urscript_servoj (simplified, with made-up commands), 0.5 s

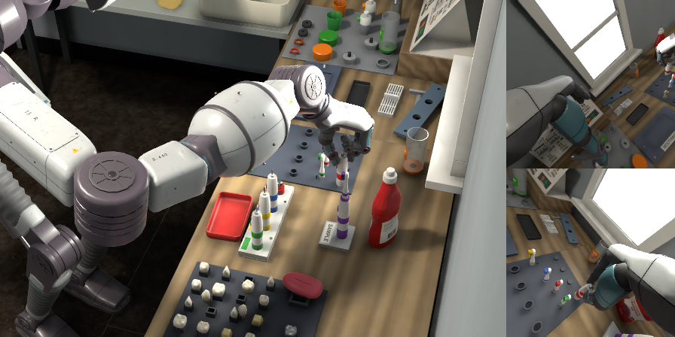R joints 117 13 -93 98 56 -58 45, 701 246 81, 0 0 -100, 67 74 -1, 4, tips 21 39 153, 25 73 154, 9 54 86. L joints 20 66 56 113 77 -97 3, 513 653 318, 0 0 -100, -100 0 0, 119, tips 21 13 152, 30 -130 154, 6 -130 154. Torso joints 289. Camera 1278 -934 1269, -41 60 -68, 83 55 -2
right: servoj([2.0436, 0.2353, -1.6162, 1.7089, 0.9785, -1.0199, 0.7824])
right: rq_move(247)
right: set_thumb([0.021, 0.039, 0.153])
right: set_index([0.025, 0.073, 0.154])
right: set_middle([0.009, 0.054, 0.086])
left: servoj([0.3561, 1.1470, 0.9778, 1.9778, 1.3444, -1.6882, 0.0481])
left: rq_move(0)
left: set_thumb([0.021, 0.013, 0.152])
left: set_index([0.030, -0.130, 0.154])
left: set_middle([0.006, -0.130, 0.154])
set_torso([0.289])

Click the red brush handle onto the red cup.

right: servoj([2.0625, 0.2381, -1.6186, 1.7181, 0.9945, -1.0224, 0.7882])
right: rq_move(255)
right: set_thumb([0.024, 0.057, 0.147])
right: set_index([0.027, 0.054, 0.148])
right: set_middle([0.009, 0.053, 0.080])
left: servoj([0.3551, 1.1451, 0.9776, 1.9787, 1.3432, -1.6878, 0.0473])
set_torso([0.290])
